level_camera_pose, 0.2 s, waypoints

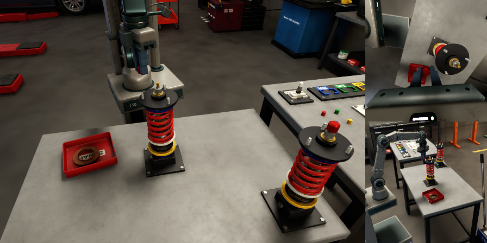R -121 296 630, -1 100 1, 61 1 -79, 20. Base. Camera 618, 0 62 79, 100 0 0
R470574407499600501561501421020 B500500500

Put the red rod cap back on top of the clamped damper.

R479570396500600501564501423000
